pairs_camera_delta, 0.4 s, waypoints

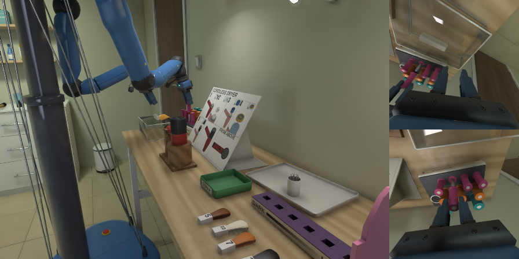R -31 -156 1367, 28 89 37, -46 -21 86, 24. L -242 -160 1405, 40 81 44, -62 -11 77, 30. Base. Camera 377, -3 -96 -26

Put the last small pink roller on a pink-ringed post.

R: position x=+0 y=+4 z=+0 rotation rx=+0.2 ry=-0.1 rz=+0.0 grip=-4 | L: position x=+0 y=+0 z=-1 rotation rx=-0.1 ry=+0.1 rz=+0.2 | base forward=+0 left=+0 turn_left=+0.0
